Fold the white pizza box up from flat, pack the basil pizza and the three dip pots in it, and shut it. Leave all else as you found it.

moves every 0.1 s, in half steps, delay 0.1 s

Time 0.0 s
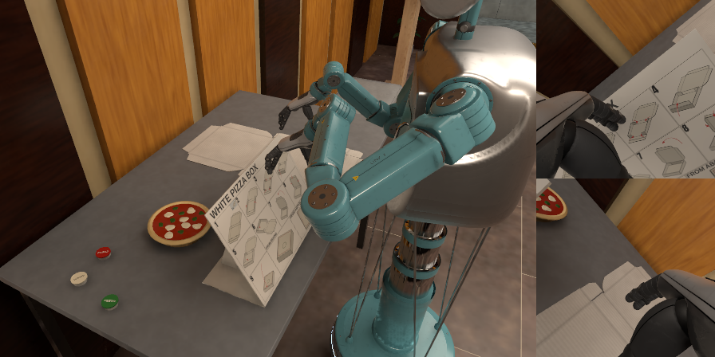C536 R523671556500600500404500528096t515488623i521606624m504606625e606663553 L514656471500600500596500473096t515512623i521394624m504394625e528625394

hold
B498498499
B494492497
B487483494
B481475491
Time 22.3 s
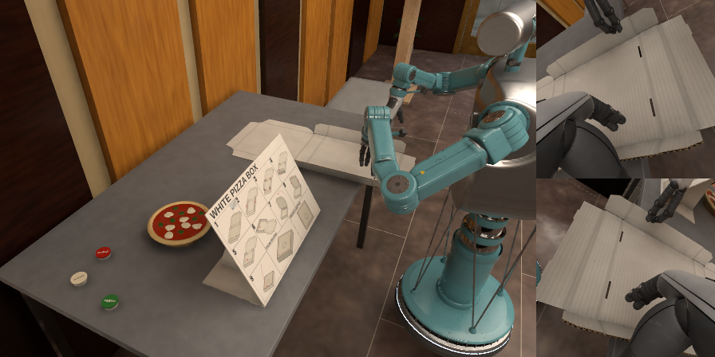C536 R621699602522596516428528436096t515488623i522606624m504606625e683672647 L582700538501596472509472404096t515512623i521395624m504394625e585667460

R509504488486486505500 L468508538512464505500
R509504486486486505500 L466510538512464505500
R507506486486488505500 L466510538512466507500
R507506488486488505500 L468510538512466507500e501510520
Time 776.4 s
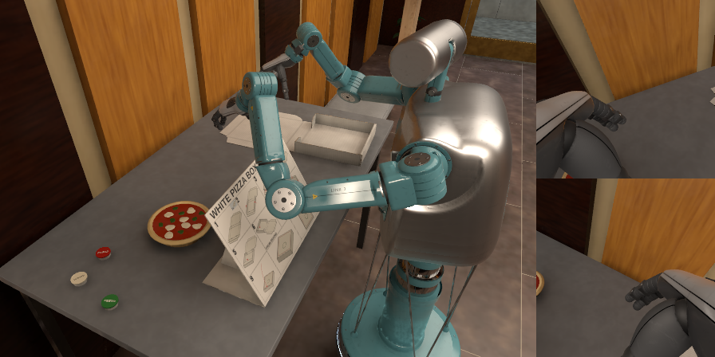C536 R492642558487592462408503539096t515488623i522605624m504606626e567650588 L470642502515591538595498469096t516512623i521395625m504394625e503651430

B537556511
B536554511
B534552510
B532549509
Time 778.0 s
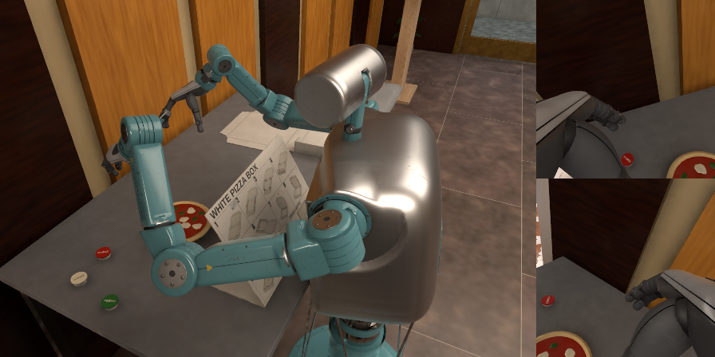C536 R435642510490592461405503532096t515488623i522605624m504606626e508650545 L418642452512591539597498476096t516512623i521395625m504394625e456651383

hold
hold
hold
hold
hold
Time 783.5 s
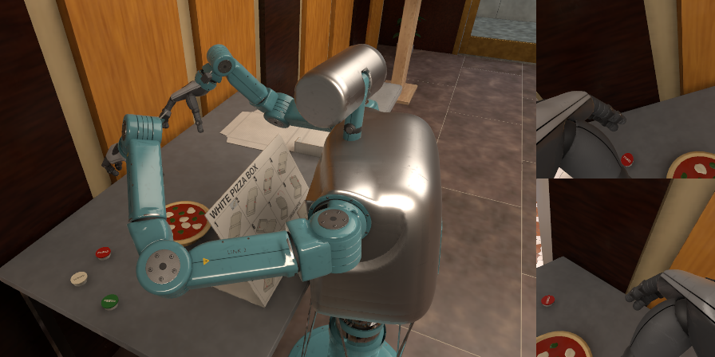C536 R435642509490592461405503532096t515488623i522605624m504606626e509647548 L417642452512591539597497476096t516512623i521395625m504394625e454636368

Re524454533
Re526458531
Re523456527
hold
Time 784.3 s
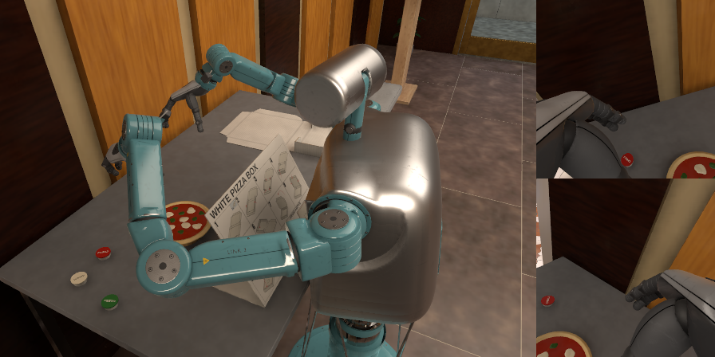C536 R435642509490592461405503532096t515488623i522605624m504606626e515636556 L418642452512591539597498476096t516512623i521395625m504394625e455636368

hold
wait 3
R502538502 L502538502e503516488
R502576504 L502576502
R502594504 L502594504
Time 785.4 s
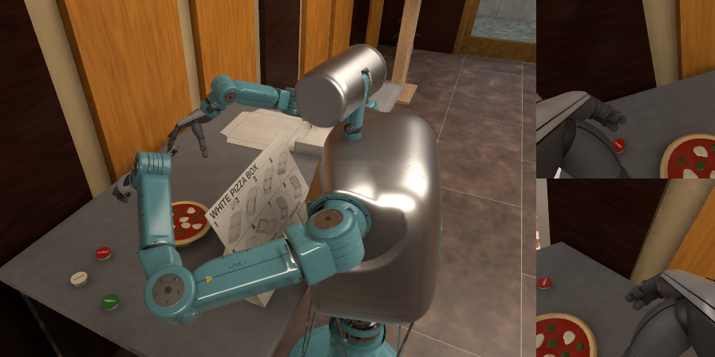C536 R436669511489592461406502533096t515488623i522606624m504606626e523650559 L418669453512591539597497476096t516512623i521395625m504394625e458651363

R504592504 L504590504e515540487
R504592504 L504590502e515538489
R502590506e522532501 L502592502e518540493
R502590506e520530499 L502592504e518542497
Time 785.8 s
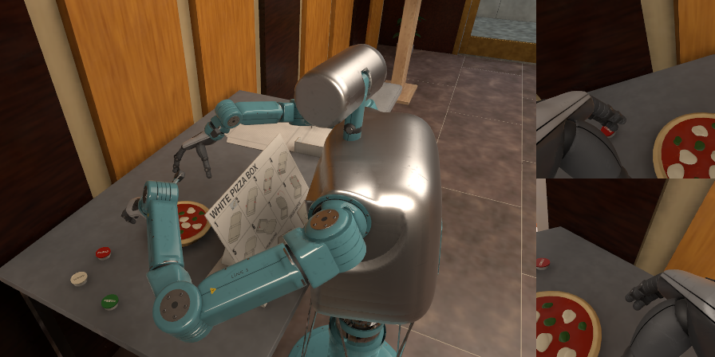C536 R437689512489592461406503533096t515488623i522606624m504606626e528658559 L419689454512591539597497476096t516512623i521395625m504394625e461659361

R504584504e518530495 L504584504e518538499
R504554502 L502554502e512524497
R500518500
L500502500500500502500
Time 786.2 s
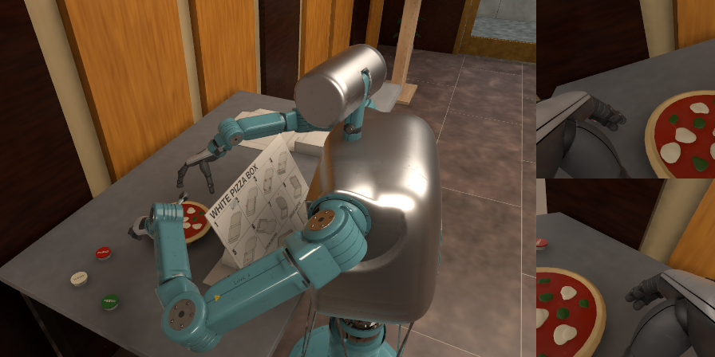C536 R437701512489592461406502533096t515488623i522606624m504606626e530662558 L420700454512591539597497476096t516512623i521395625m504394625e464664361

hold
hold
hold
R500500500
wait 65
R500532496 L502532504
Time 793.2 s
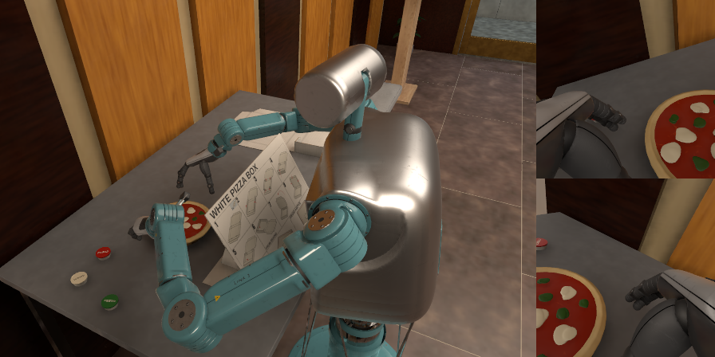C536 R437701512489592461406502533096t515488623i522606624m504606626e530663558 L420700454511591539597498476096t516512623i521395625m504394625e464665361

R498564492 L502564508
R498570490 L502570510
R497554488 L505554512
R495536484500502502500 L507536516
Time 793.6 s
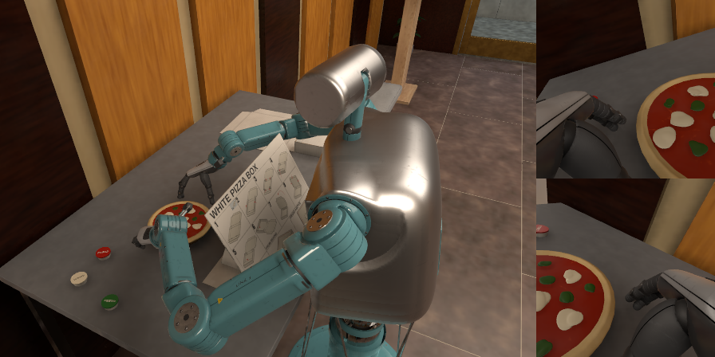C536 R437712511489592461406503533096t515488623i522606624m504606626e531667556 L420712456512591539597498476096t516512623i521395625m504394625e466669363

R493520478 L507520522
R493508476 L507508524
R493502478498500500500 L507502522
R495500484496500500500 L505498516504500498500
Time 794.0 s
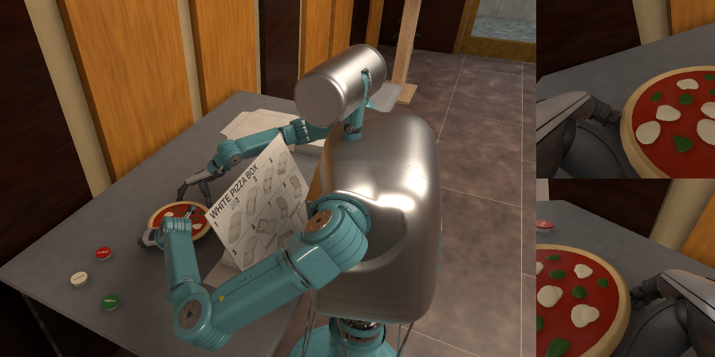C536 R435716506488591461406502534096t515488623i522606624m504606626e528671552 L422716461511591539597498476096t516512623i521395625m504394625e467673368

R498498490492500502500 L503498512510500498500
R498496494480500507500 L502496508520502495500
R498490496468500510500e523500513 L502490504530502491500e511506473
R498478496468500510500t503501501 L502480502532500490500e509502472
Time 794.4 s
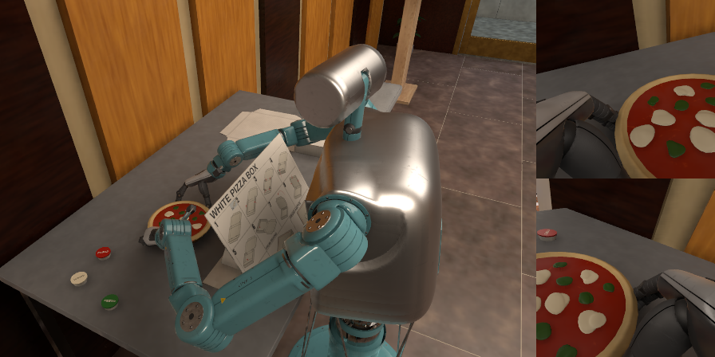C536 R435715504485585449406503533096t513487622i520606624m504606626e531672553 L422715463515585550597497475096t515512623i519394624m504394625e468674365

R500468496472500509500t504501501 L502468504530500493500i503500500
R500458494476500509500 L504456504526502493500
R498448494478500507500t505502501 L504448506522502493500
R498436494482498505500 L504438508518502495500i503499500
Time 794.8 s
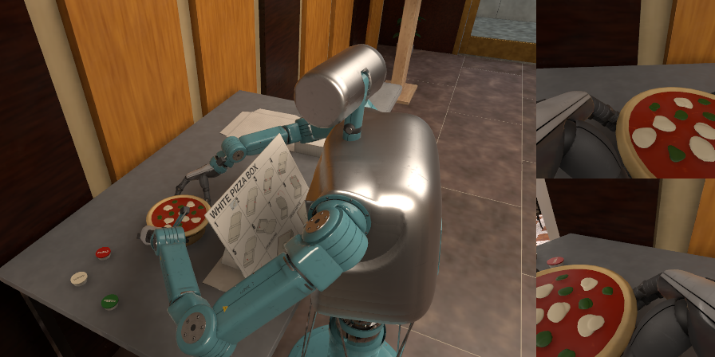C536 R435708503480575437406503533096t513486622i520606624m504606626e534671555 L422708463519575564597497475096t514512623i520395624m504394625e469674361

R498424494484498505500t506503501i502499500 L504426508516502495500t502500500
R498418492486500505500i502497501 L504418508514502495500
R498414492488500505500t505503501i502495502 L504412508512502497500t503500500
R500412492486500505500i501492503 L506412508514502497500e486470495
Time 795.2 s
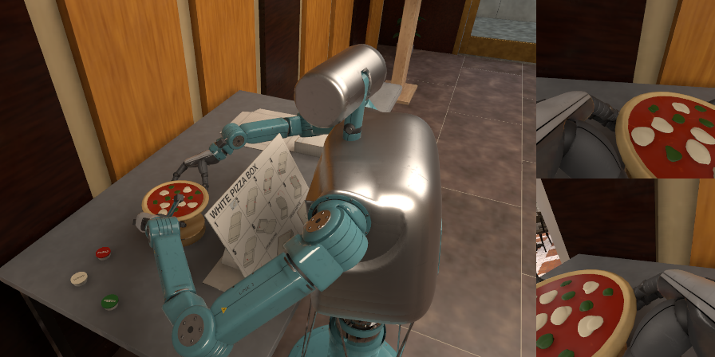C536 R434690503478567429406504533096t516487623i521605624m504606626e535666559 L422690464521566572597496475096t514512623i521392623m504394625e467669358

R500412492484500505500 L506412508516502495500i503502501
R500410490484498505500i502492502 L506412508516502495500i503503501
R500412490484498505500e491472510 L504412508516504495500
R498412492484498505500i502494501 L504412508516504495500t502499500i503503501
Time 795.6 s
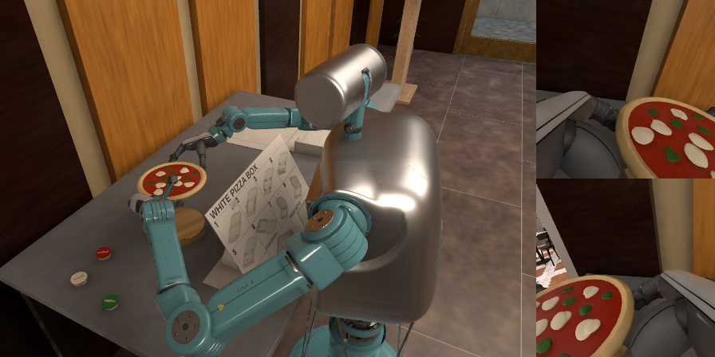C536 R434672502475557422406504533096t517488623i520600626m504606626e534661561 L422672465523557579597496475096t516513623i521393624m504394625e465664357

R500412490486496505500i502495501 L506412508516502495500i503503501
R500412490486496505500t501503500 L506410508514502497500t501498500
R500412490488498505500i502496501 L506412508512504497500i502503501
R500412492488498505500i502496501 L506412508512504497500t501497500i502503501e484466509
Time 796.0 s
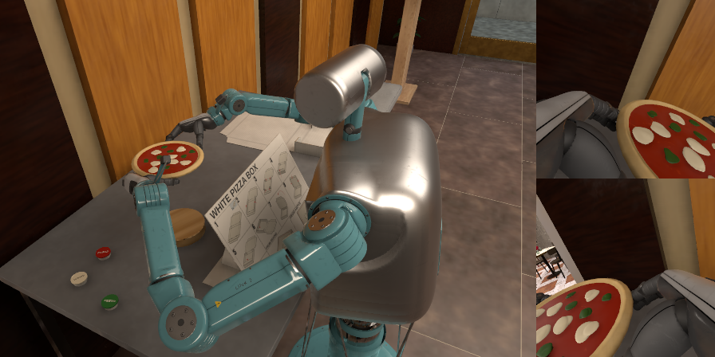C536 R434653501474549417406505532096t517490623i521596626m504606626e532656562 L423653466525549584597496474096t516511623i523394624m504394625e462659358

R500416496490498504500t502501500i501497501 L502418504510502498500t501497501i501503501
R500448498494498502500t501502501 L502446502506502498500t501496501i500503501
R500482498t500503501
Rt499503501 L500498500502500500500
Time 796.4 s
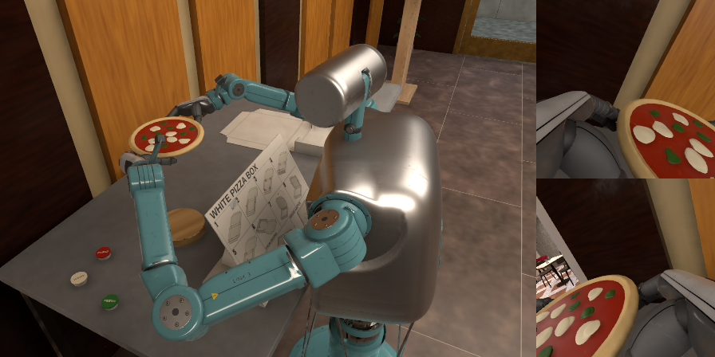C536 R434642501474544414405505531094t518491623i522594627m504606626e529653562 L423642466526544586596495473096t516509623i523395624m504394625e460655359

Rt498502500i499500500 Li499501500
Rt499500499i499501499
Rt499500499i499502499 Li499501500
Li499503501
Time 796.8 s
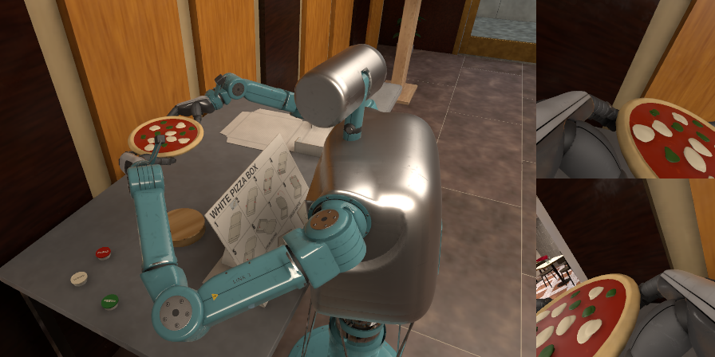C536 R434642500474544414405505531092t516493623i521594626m504606626e529653562 L423642466526543586596496473096t516507623i522396624m504394625e460655359

Li499504501
Li500505502
Li500505501
Li500504501
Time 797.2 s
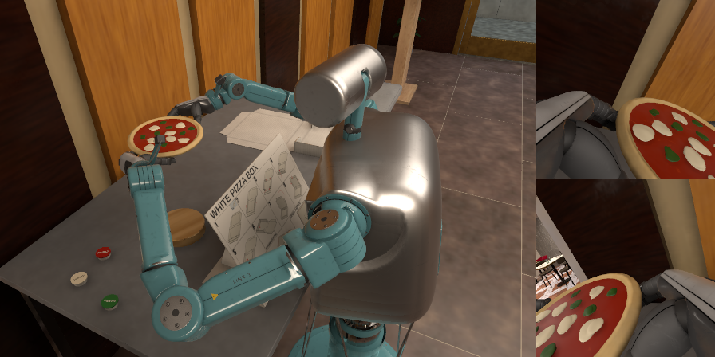C536 R434642500474544414405505531093t515493623i521595626m504606626e529653562 L423642466526543586596496473095t516507623i521400626m504394625e461655359

Ri500499501
hold
Rt501499500
Ri500498500 Li501502500
Ri500499500 Lt502499500
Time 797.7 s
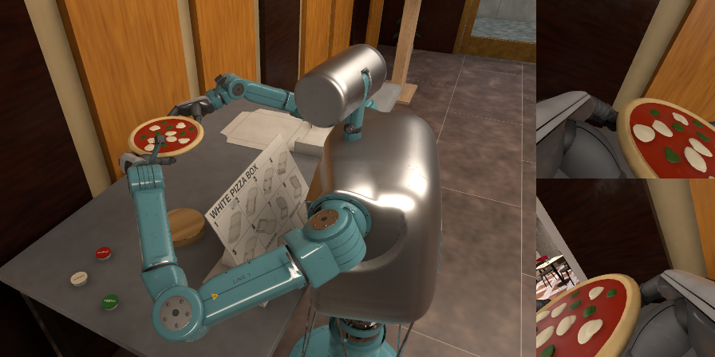C536 R434642501474544414405505531093t515492623i520594627m504606626e529653562 L423642466526543586596496473094t516507623i521403626m504394625e461655359

Rt501500500i501500500
Ri500502500 Lt501500500i500501501
Li500502501
Rt501500500
Ri501500500
Ri501501499 Lt501499500i500502500
hold
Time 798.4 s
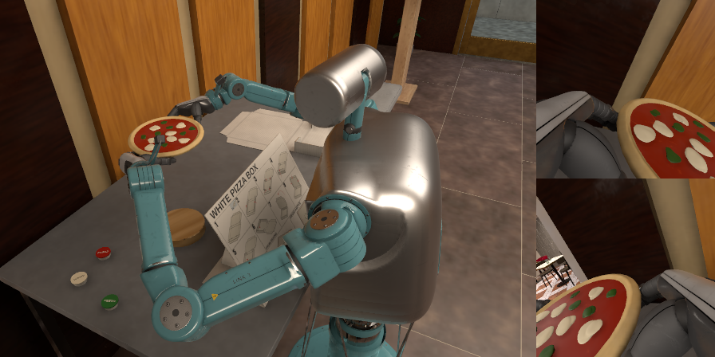C536 R434642500474544414405505531095t516492623i520597627m504606626e529653562 L423642466526543586596496473094t516508623i521404627m504394625e461655359

Rt501500500i500502499 Li501500500
Ri500499501
hold
hold
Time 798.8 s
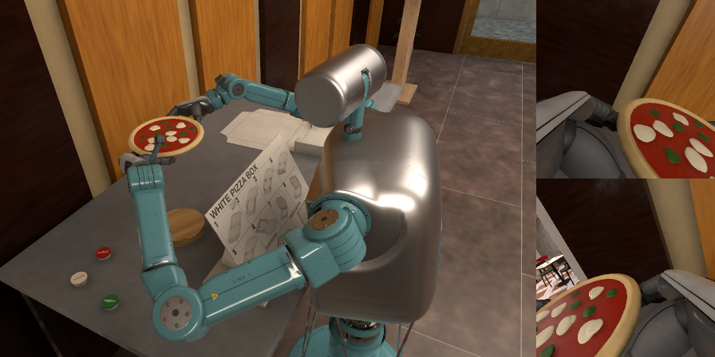C536 R434642500474544414405505531095t516492622i521598626m504606626e529653562 L423642466526543586596496473093t516507623i521404626m504394625e461655359

Ri500500499 Li500501500
Ri500501499
Ri500502499 Lt501500500
Ri500500501 Lt499500500
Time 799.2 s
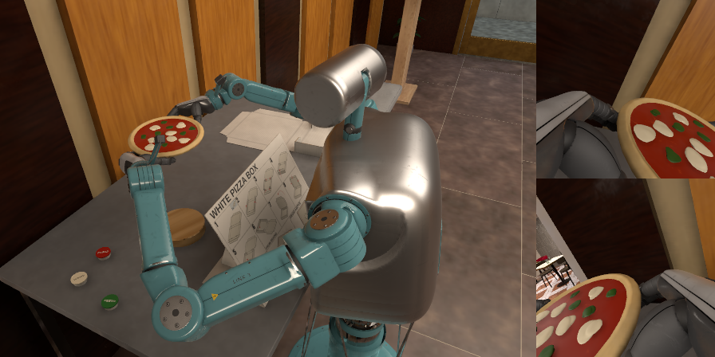C536 R434642500474544414405505531095t516492622i521597626m504606626e529653562 L423642466526543586596496473093t516507623i521405626m504394625e461655359

Lt499500500
Ri500499500
Rt501501500i501500499 Lt501500500
Ri501502499
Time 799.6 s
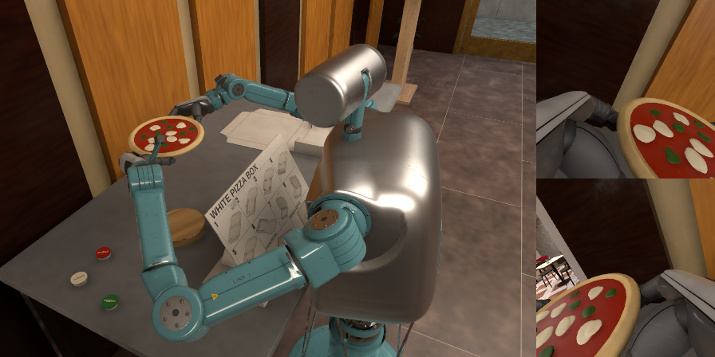C536 R434642500474544414405505531095t516492622i521598627m504606626e529653562 L423642466526543586596496473093t515507623i521405626m504394625e461655359

Rt502500500i501506498
Ri501509497 B499499500
Ri501510496 Lt502500500
Ri501511496 B498498500
Ri501510496 B496496499
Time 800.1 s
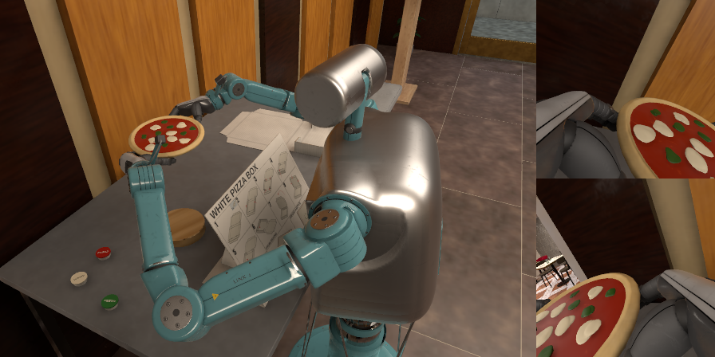C536 R434642501474544414405505531096t517492622i521600626m504606626e530653562 L424642466526543586596496473092t516507623i521405626m504394625e461655359

Ri500509496 B495495499
Ri500508497 L502498502 B495495499
Ri500507497 Lt502500500i500501500 B495495500
B494494500
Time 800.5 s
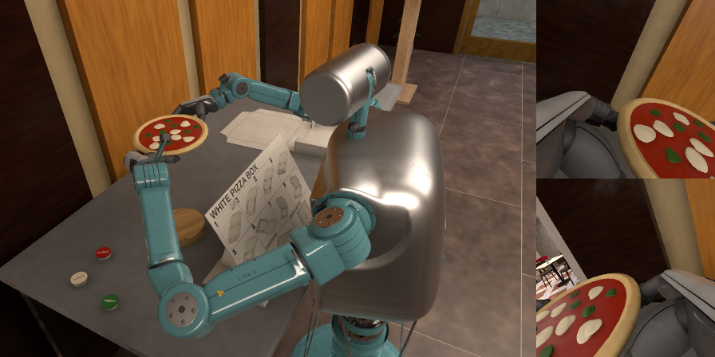C536 R437642502474544414405505531096t517492622i521606624m504606626e532653563 L426642468526544586596496473092t516507623i521405626m504394625e463655361

Ri500499500 B493493499
R502498500i500498501 B493493499
B493493499
Lt502500500 B493493499
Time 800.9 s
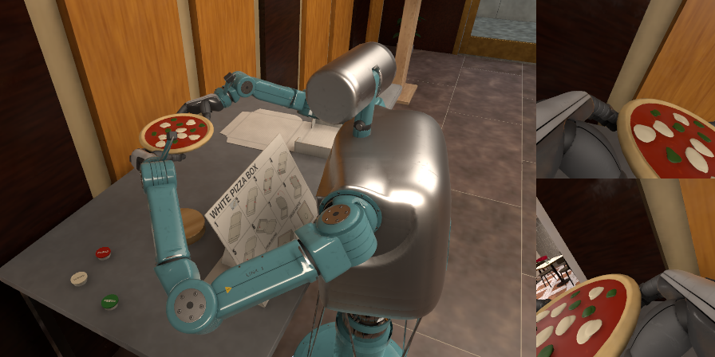C536 R440642505474544414405505531096t517492622i521605624m504606626e536653565 L430642470527544586596496473092t517507623i521406626m504394625e466655363

B493493499
B493493499
Rt500501500 B493494499
B494495500
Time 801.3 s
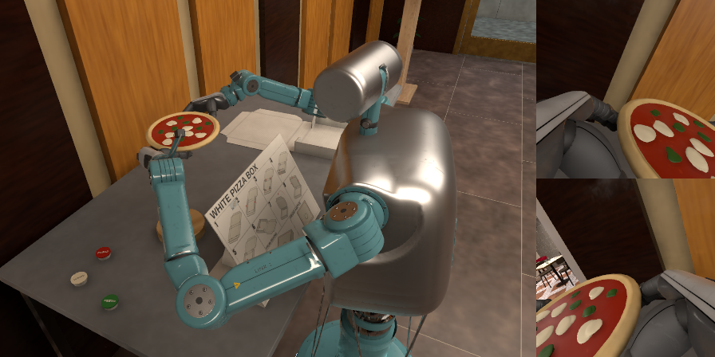C536 R445642507473544414405505532096t517492622i521606624m504606626e541653568 L434642473527543586596496472092t518507623i521406626m504394625e471655366

B495495500
Ri500499500 Li500501501 B496496499
B497497499
hold
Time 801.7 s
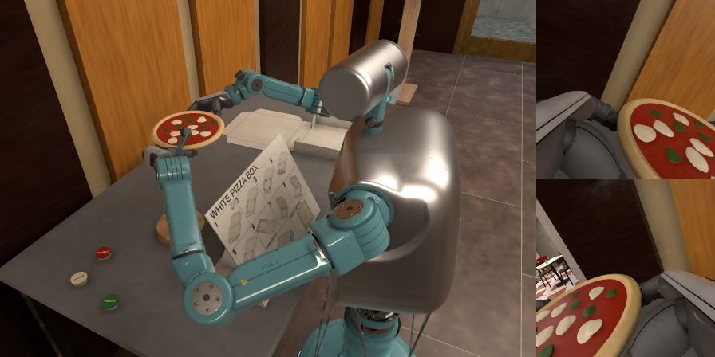C536 R447642509473544414405505532096t517493622i521605624m504606626e544653569 L437642475527544586596496472092t518507623i521405627m504394625e473655367

B499499500
Ri500501500 Li500500499
Li500499499 B499499500
B498498500
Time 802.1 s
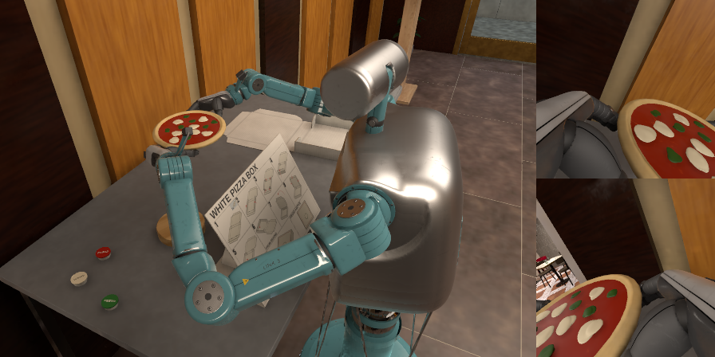C536 R448642509473544414405505532096t517493622i521606624m504606626e544653569 L437642475527543586596496472092t518507623i520406627m504394625e473655367

Li501498500 B497496500
Ri501499500 B496495499
B495495499
B494495499
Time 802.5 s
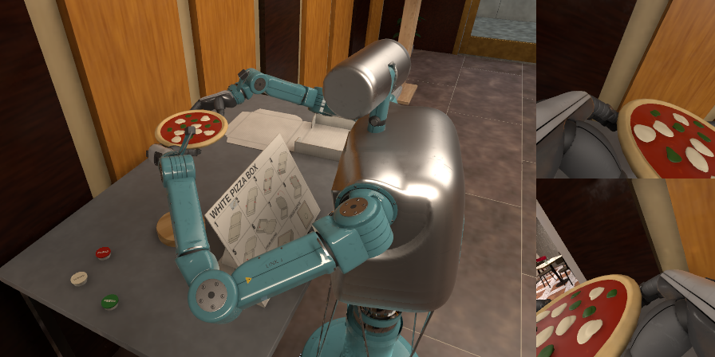C536 R450642510473544414405505532096t517493622i521606624m504606626e547653571 L439642476527543586596496472093t518507623i521404626m504394625e476655369

B493494500
B493493499
B493493499
B493493499
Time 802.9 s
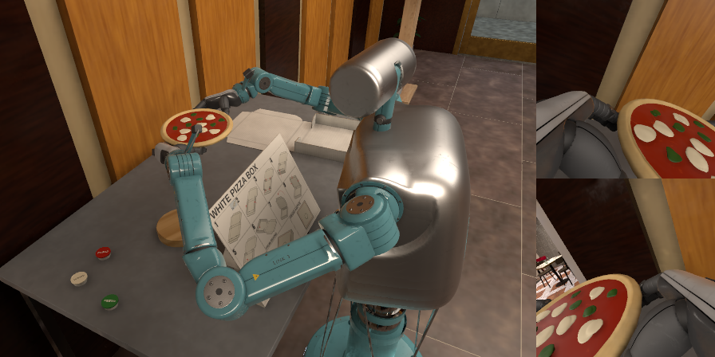C536 R454642512473544414405505532096t517493622i522605624m504606626e551653572 L443642478527543586596496472093t518507623i521404626m504394625e479655371

Ri500499500 B493493499
Rt500499500i500497501 B493493499
Ri500496501 B493494499
Ri500496501 B494494500
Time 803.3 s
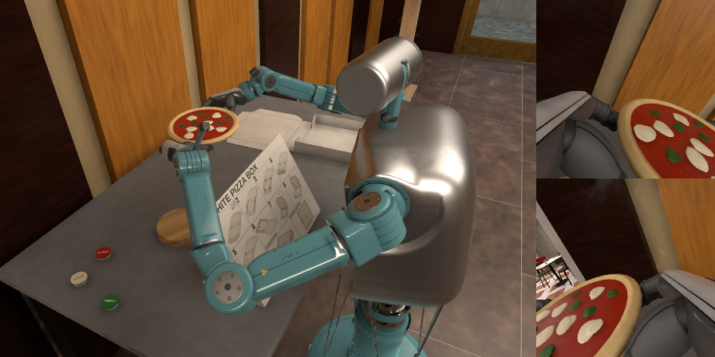C536 R458642515473544414406505533096t516492622i521604624m504606626e555653575 L447642481528544586596496471093t518507623i521404626m504394625e483655373

Ri499495501 B495495500
Ri499494502 Li500499500 B496496500
Rt500501500i499493502 B497497499
Ri500494502 Li500501500 B498497499
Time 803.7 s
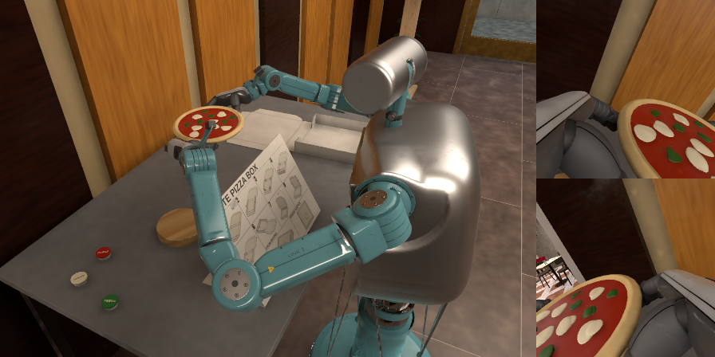C536 R461642516473544415406505533096t516492622i520598626m504606626e558653576 L450642482528544586596496471093t518507623i521403626m504394625e485655374

Ri501497500 Li500500499
Ri501500500 B499499500
R500500498500500500500 Li500498500 B498499500
Ri501502500 Li500498500 B498498500
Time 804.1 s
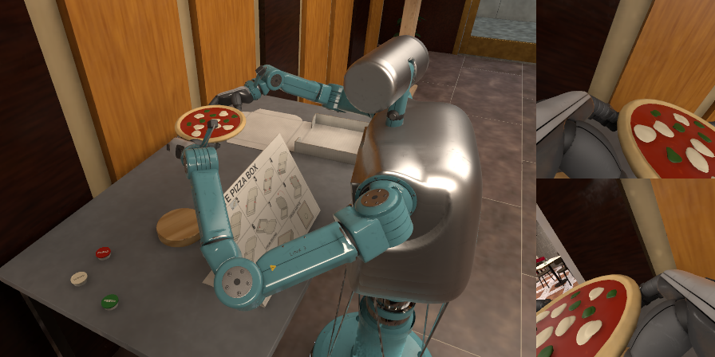C536 R461642517472544415406505533093t516492622i520595627m504606626e558653576 L450642483528544586596496471093t518507623i521404626m504394625e486655375

Rt501500500 Li500493499
L500500502 B499499500
Li501493498 B499498500
Rt499497501 B499496500
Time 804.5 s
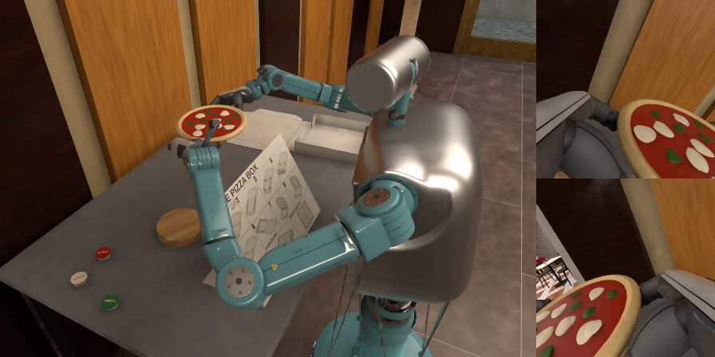C536 R462642517472544414406505533094t516492622i521597626m504606626e559653577 L451642483528544586596496471096t518507623i521397625m504394625e486655375

Rt499496501i500500499 B498494499
Lt502500500 B497493499
Rt500498500i501500500 B497493499
Ri500501500 B497492499
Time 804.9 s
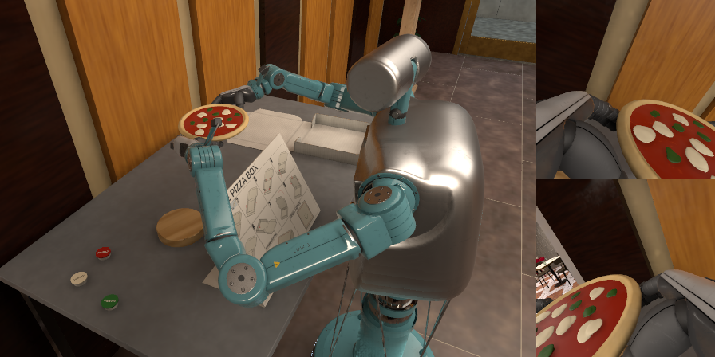C536 R464642520472544415406505533096t515488623i521597626m504606626e561653579 L453642486528543586596496471096t518507623i521394624m504394625e488655378

Ri500500501 B497491499
Lt501500500 B497490499
Ri500498500 B497490499
Rt500501500 B496491499
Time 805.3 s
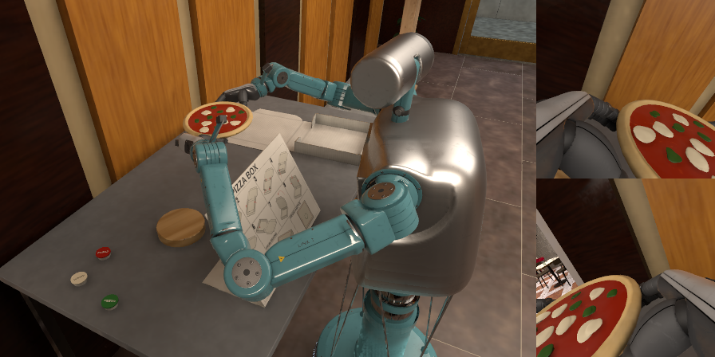C536 R467642524472544415406505533096t515487623i521598626m504606626e564653583 L456642490528544586596496471096t518507623i521394624m504394625e491655382

B496492499
Li500501500 B497492499
B498492499
Lt500499500 B498493500
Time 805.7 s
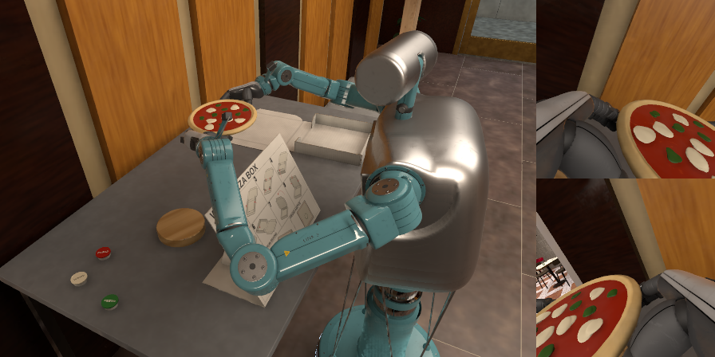C536 R470642527472544415406505534096t515488623i521596626m504606626e567653586 L459642493528543585595496471096t518507623i521394624m504394625e493655385

Ri501499501 Li500499500 B498495500
Ri501498501 B498496500
hold
Lt501500500 B500499499
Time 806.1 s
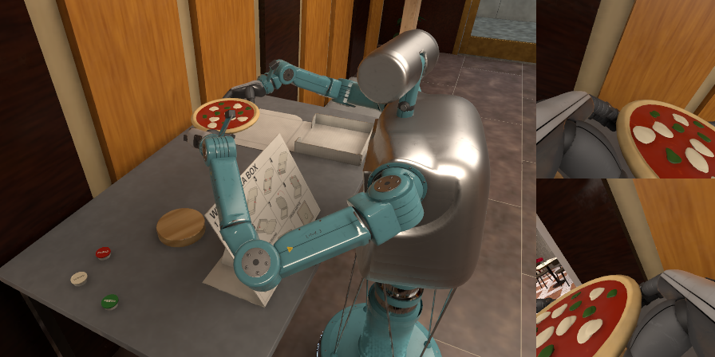C536 R471642529472544415406505534096t515488623i521596626m504606626e568653587 L460642495528544585595496470096t517507623i521394624m504394625e494655387

B500499499
B499498500
B499496500
Ri500501500 B498495500
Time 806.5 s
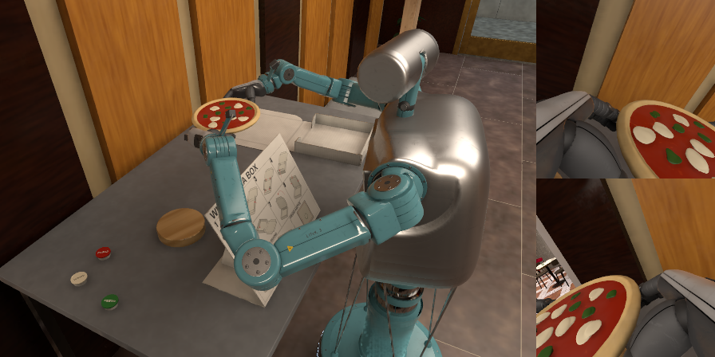C536 R472642530471544415406505534096t515488623i521595627m504606626e569653588 L460642496529543585595496470096t517507623i521394624m504394625e495655388

B498494499
B497493499
B497492499
Li500501500 B497491499
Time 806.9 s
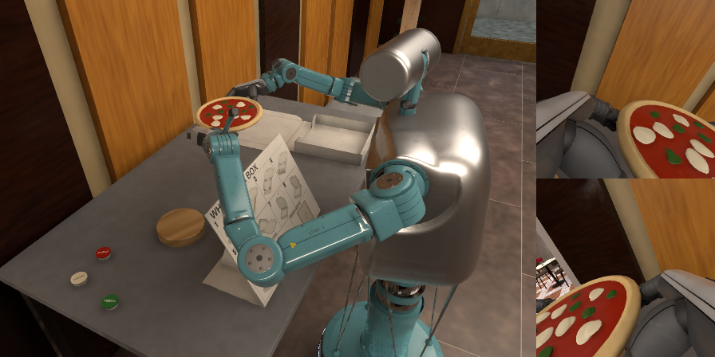C536 R474642532471544415406505534096t515488623i521596627m504606626e572653591 L462642499529543585595496470096t517507623i521394624m504394625e496655391

Ri500501499 B497491499
B497491499
Ri500501500 B497491499
B496491499
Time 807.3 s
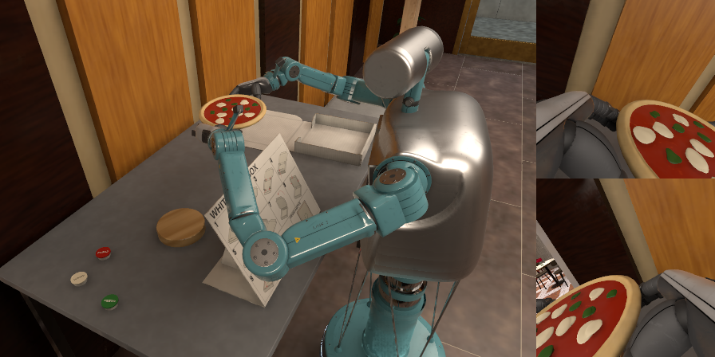C536 R476642536471544415406505534096t515488623i521597626m504606626e575653595 L465642502529543585595496470096t517507623i521395624m504394625e499655394

B496491499
B497492499
Ri501499500 Lt501500500 B498493500
B498494500
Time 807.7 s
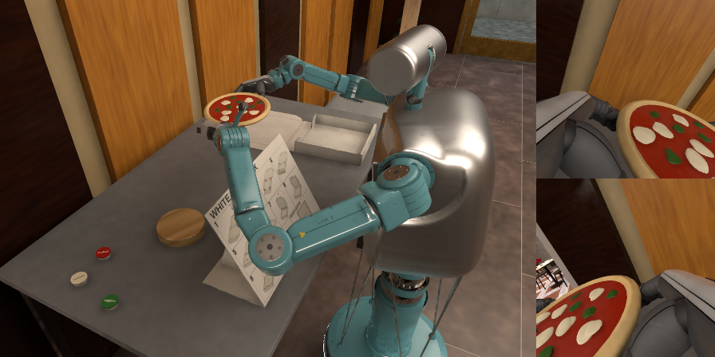C536 R479642539471544415406505535096t515488623i520598626m504606626e577653597 L468642506529544585595496470096t517507623i521395624m504394625e501655397

Ri501500500 B498495499
Ri501500500 B499497499
Ri500499500 B500498500
Ri500499500
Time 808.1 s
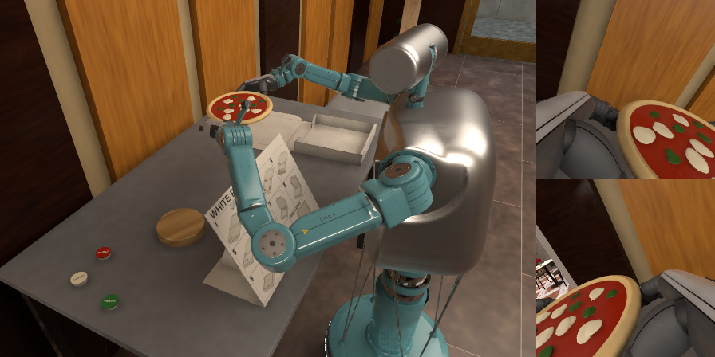C536 R481642541471544415406505535096t515488623i521598626m504606626e578653599 L469642508529544585595496469096t517507623i521395624m504394625e502655399

B499499500
Ri500499500 B499498500
B498496500
Ri500498501 B498494499
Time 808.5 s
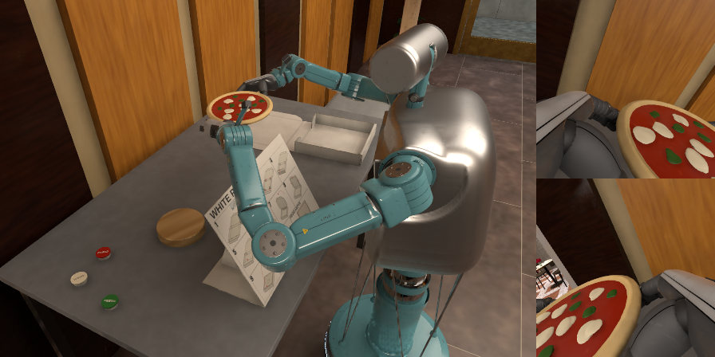C536 R481642542471544415406505535096t515488623i521596626m504606626e579653600 L469642508529543585595496469096t517507623i521395624m504394625e503655400

B498493499
B497492499
Ri501501499 B497492499
Ri501502499 Lt501499500 B497491499
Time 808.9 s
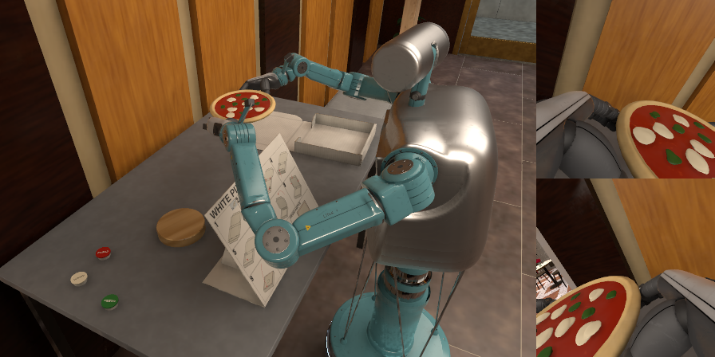C536 R483642545470544415406505535096t515488623i520595627m504606626e582653603 L472642511530543585595496469096t516507622i521395624m504394625e505655403

Ri501504499 B497491499
Ri501501500 B496490499
Li500500501 B496491499
Ri500499500 B497491499
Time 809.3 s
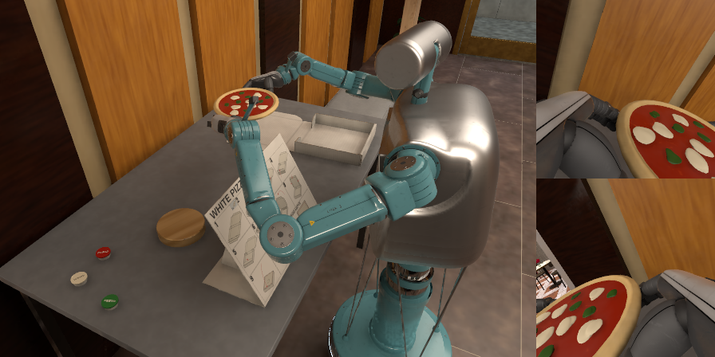C536 R486642549470544415407505535096t515488623i521598626m504606626e585653606 L474642515530543585595496469096t516507622i521394624m504394625e507655407

Ri500501500 B497491499
B497492499
Ri500501500 B498493499
Ri500499500 B498494500
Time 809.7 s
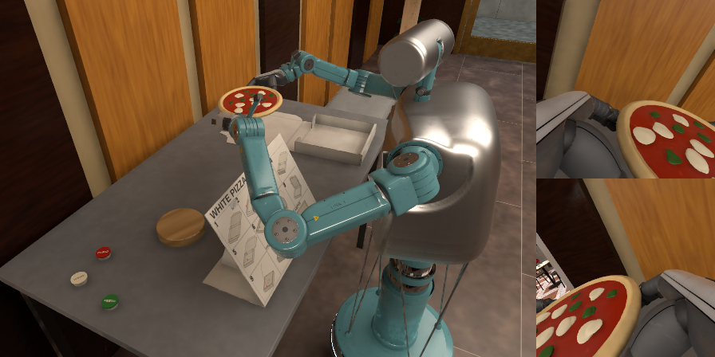C536 R489642552470544415407505536096t515488623i521599626m504606626e588653609 L477642519530544585595496469096t516507622i521394624m504394625e509655410

B498496500
B499497500
Ri500499500 Li500502500
Ri500498500
